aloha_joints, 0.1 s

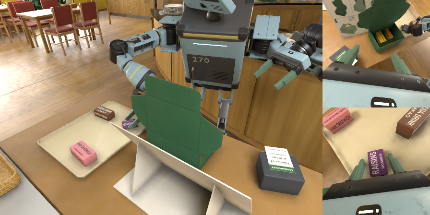R joints 116 36 -116 109 -142 97 132, 553 -289 806, 50 -58 -64, -76 -65 -1, 64. L joints 81 63 -20 120 -84 78 -3, 497 263 1090, 48 -60 -64, -78 -62 0, 91. Torso joints 375. Base. Camera 1250 176 1419, -77 -33 -54, -37 93 -3
[1.421, 1.099, -0.342, 2.090, -1.466, 1.366, -0.061, 0.83, 2.028, 0.636, -2.026, 1.899, -2.473, 1.690, 2.308, 0.58, 0.375, 0.000, 0.000, 0.000]

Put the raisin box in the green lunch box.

[1.420, 1.100, -0.341, 2.090, -1.466, 1.366, -0.062, 0.83, 2.021, 0.637, -2.029, 1.888, -2.483, 1.681, 2.307, 0.56, 0.375, 0.000, 0.000, 0.000]
